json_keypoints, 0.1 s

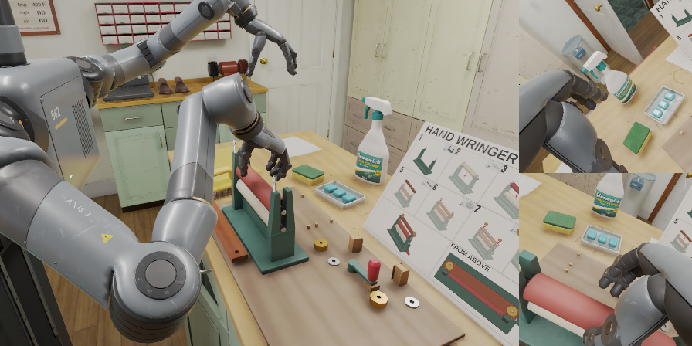R 487 25 183, -17 28 -95, 96 25 -10, 51, tips 17 12 124, 27 80 125, 6 80 125, -16 81 121. L 569 252 367, 0 0 -100, -100 0 0, 96, tips 17 13 122, 29 -106 123, 6 -107 125, -18 -107 121. Base. Camera 365 -676 503, 16 89 -42, 98 -18 -2
{"right": {"points": [506.7, -8.2, 296.2, 452.3, 16.6, 186.3, 521.1, 34.3, 179.4], "thumb": [16.9, 12.5, 123.8], "index": [26.6, 80.4, 124.9], "middle": [5.6, 80.4, 124.6], "ring": [-15.6, 80.8, 121.5]}, "left": {"points": [568.6, 252.4, 487.0, 510.6, 252.4, 367.0, 626.6, 252.4, 367.0], "thumb": [16.9, 12.7, 121.9], "index": [29.1, -106.0, 123.5], "middle": [5.6, -106.9, 124.6], "ring": [-18.0, -107.0, 121.0]}, "base": [0.0, 0.0, 0.000]}

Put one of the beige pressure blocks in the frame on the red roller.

{"right": {"points": [506.9, -8.3, 300.5, 452.8, 16.6, 190.5, 520.7, 34.2, 183.6], "thumb": [16.8, 12.7, 123.8], "index": [26.5, 80.2, 124.8], "middle": [5.6, 80.2, 124.6], "ring": [-15.9, 81.3, 121.5]}, "left": {"points": [568.8, 252.5, 487.0, 510.8, 252.5, 367.0, 626.8, 252.4, 367.0]}}
